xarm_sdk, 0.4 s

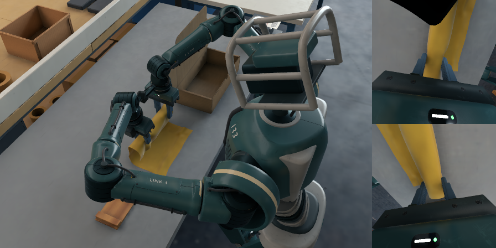R 446 -141 87, -2 -4 -100, 100 -7 -1, 36. L 454 1 91, -2 -24 -97, -100 7 0, 36. Base. Camera -58 711 1046, 31 -63 -72, -90 -43 -1
right.set_servo_cartesian([446.1, -141.4, 87.3, -179.3, 2.1, 85.9])
right.set_gripper_position(280)
left.set_servo_cartesian([454.2, 0.7, 91.3, 179.8, -14.1, -94.2])
left.set_gripper_position(280)
base.move(0.0, 0.0, 0.0)

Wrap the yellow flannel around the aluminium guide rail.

right.set_servo_cartesian([509.0, -147.2, 30.8, -179.8, 2.1, 85.1])
right.set_gripper_position(158)
left.set_servo_cartesian([516.0, -4.6, 33.6, 180.1, -14.5, -94.9])
left.set_gripper_position(156)
